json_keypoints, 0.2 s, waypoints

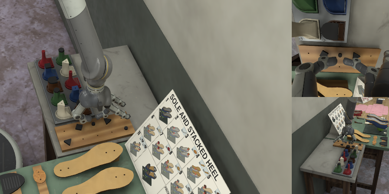R 593 -239 47, 0 0 -100, 98 18 0, 15, tips 0 -21 158, 30 125 157, 0 17 160, -30 122 159. Base. Camera 401 -1342 1437, 22 64 -74, 97 -20 12
{"arm": {"points": [592.3, -239.2, 166.7, 575.7, -242.1, 46.7, 609.9, -235.9, 46.8], "thumb": [0.0, -20.7, 157.8], "index": [30.3, 124.9, 156.6], "middle": [0.0, 17.4, 159.9], "ring": [-30.3, 122.0, 159.4]}, "base": [0.0, 0.0, 0.000]}

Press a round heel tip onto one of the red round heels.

{"arm": {"points": [592.4, -239.2, 151.6, 577.4, -241.8, 31.5, 608.2, -236.2, 31.7], "thumb": [0.0, -19.7, 157.8], "index": [30.3, 124.9, 157.6], "middle": [0.0, 16.4, 160.0], "ring": [-30.3, 124.4, 157.0]}}
